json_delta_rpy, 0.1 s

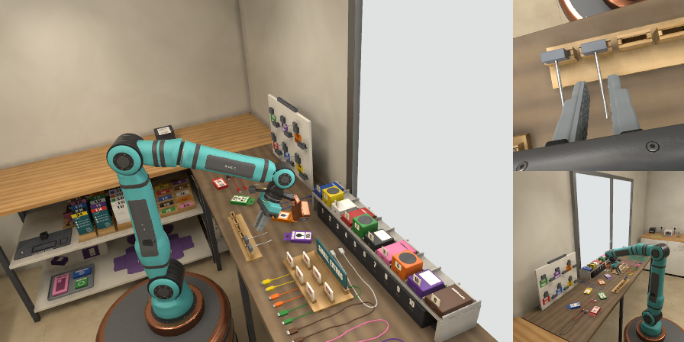R 442 -175 893, -51 3 -86, 6 100 0, 20. Camera 97 -1264 1759, 28 83 -48, 92 -37 -11

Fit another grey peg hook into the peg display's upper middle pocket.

{"arm": {"position": {"x": -0.7, "y": -0.1, "z": -2.0}, "rotation": {"roll": 0.0, "pitch": 0.0, "yaw": -0.3}}}
